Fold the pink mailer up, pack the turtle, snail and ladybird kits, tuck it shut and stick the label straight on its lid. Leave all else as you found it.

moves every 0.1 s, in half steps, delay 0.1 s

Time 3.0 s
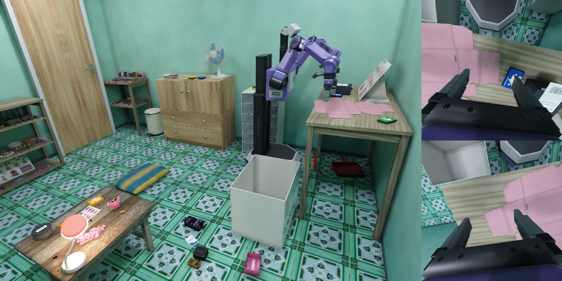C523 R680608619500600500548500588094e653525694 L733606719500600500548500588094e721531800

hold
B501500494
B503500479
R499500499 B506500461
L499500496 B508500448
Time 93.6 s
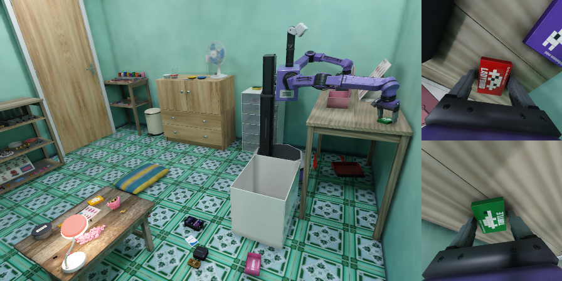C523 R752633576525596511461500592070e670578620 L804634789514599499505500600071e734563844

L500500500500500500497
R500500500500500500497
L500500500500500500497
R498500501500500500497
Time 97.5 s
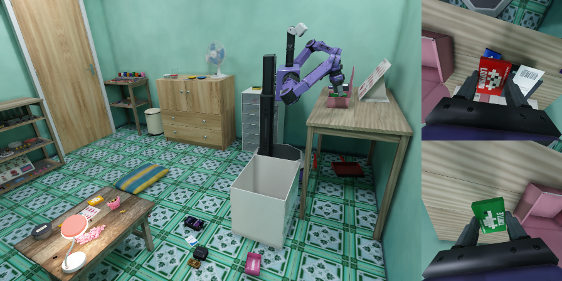C523 R703604631528596497509501600057e619597618 L750604736513599495543499590057e729538821

R561508629503540501500
R569508627503542501500
R573512622503540501500
R579520616502534499500
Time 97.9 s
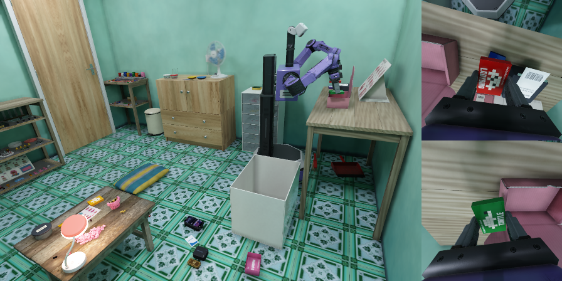C523 R710604649527596492526501596057e630581615 L748604734512599494545500589057e729538820

R580526606502524499500
R561524578
R537516546
hold
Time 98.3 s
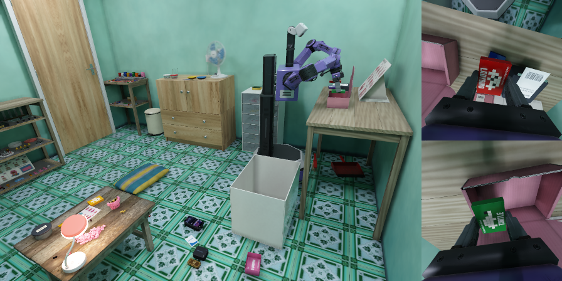C523 R723608668524596487544501590057e648562619 L749604734512599493545500589057e729538820

L499498498
R501500502
R501500502502500499500
hold
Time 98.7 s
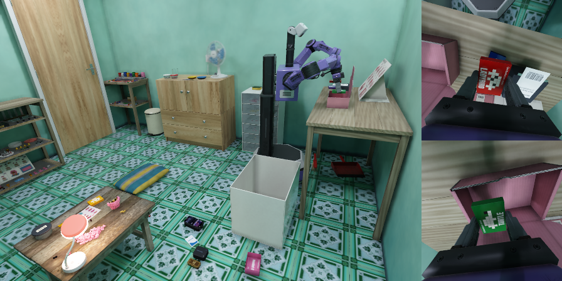C523 R725609670524596487544500590057e650560620 L749604734512599493545500589057e729538820

R500506500
R500538500
R500576500
R501606502
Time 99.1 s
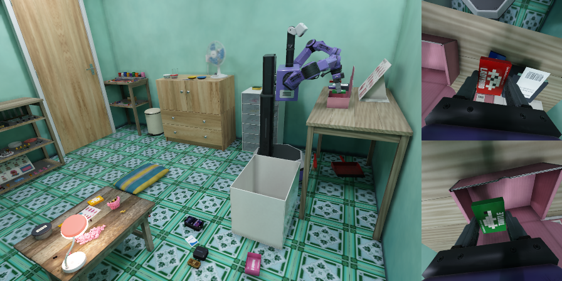C523 R725610670525596488544500590057e650561620 L749604734512599493545500589057e729538820

R501614502
R500598500e515534491
R498574501e515532493
R498544501e506520494
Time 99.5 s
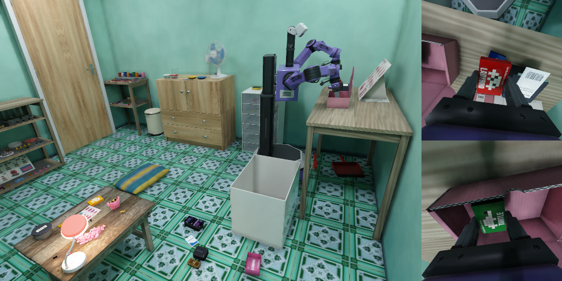C523 R726627670524596488544500590057e653566618 L749604734512599493545500589057e729538820

R500522500500500500510e506510499
hold
hold
hold
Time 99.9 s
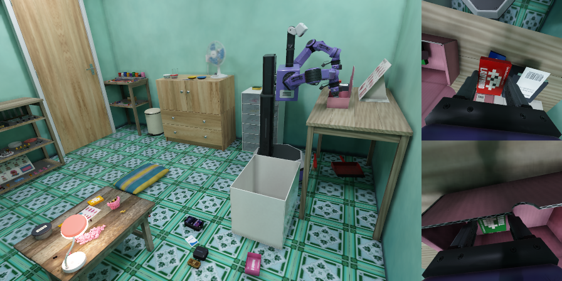C523 R725632670524596488544500590067e654569617 L749604734512599493545500589057e729538820

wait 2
R500492500
R500454500
R500408500
R497374499
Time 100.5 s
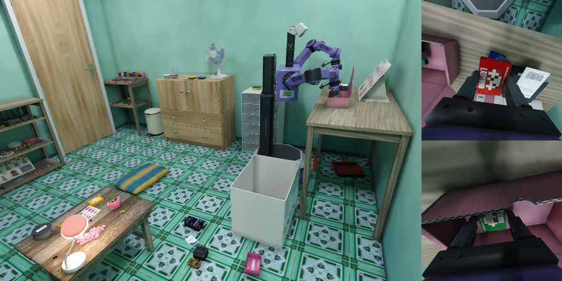C523 R725629670524596488544500590067e653568617 L749604734512599493545500589057e729538820

R490364492e471464510
R470388462e444500496
R447418427e417544482 L499500494
R426444400502500503500 L486500462
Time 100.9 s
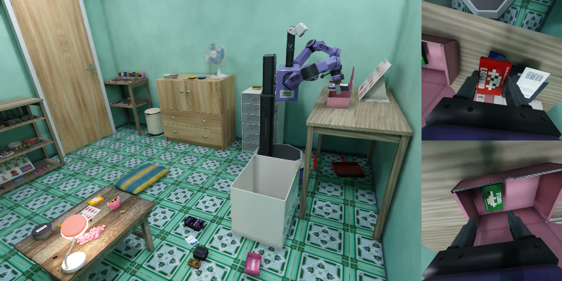C523 R723609667525596488544500590067e648563619 L749604735512599493545501589057e729538820

R419458388503500505500 L472502426
R430466379503496510500 L462506397e502484398
R452470373504492511500 L459508385e499490386
R482474366502486511500 L458508383500500500500e497496383
